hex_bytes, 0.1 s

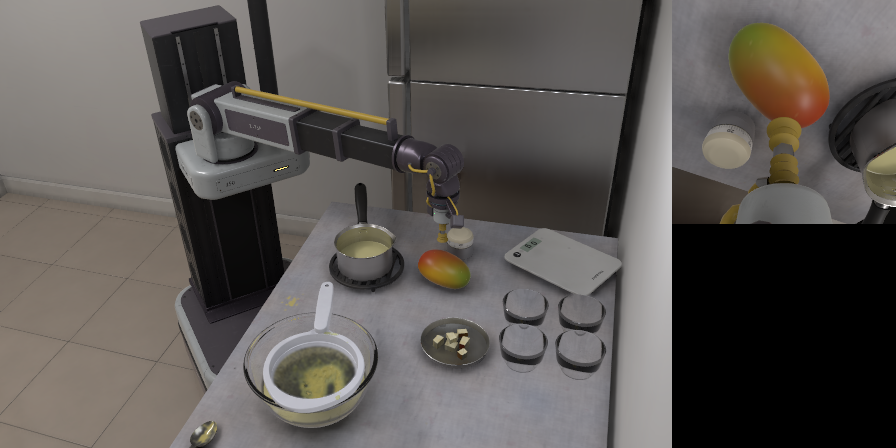R 168 915 1274, 0 100 0, -91 0 -42, 40. Camera 1031, -4 56 83, 100 8 0

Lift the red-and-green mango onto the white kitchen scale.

80B7FC82A800800800000
